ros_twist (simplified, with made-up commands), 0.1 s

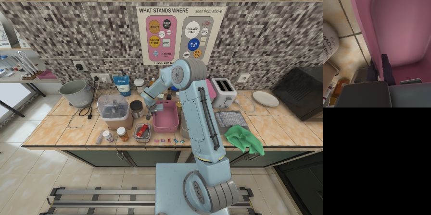R 505 245 926, 0 -8 -100, 3 -100 8, 10. Base. Head 0 49. Camera 18 184 1557, 66 0 -75, 0 -100 0

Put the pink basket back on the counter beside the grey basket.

twist: {linear: {x: 0.000, y: 0.000, z: 0.000}, angular: {x: 0.00, y: 0.00, z: 0.00}}
gripper: {position: 0.016}
cmd_vel: {linear: {x: 0.000, y: 0.000}, angular: {z: 0.00}}
head: {pan: 0.00, tilt: 0.00}
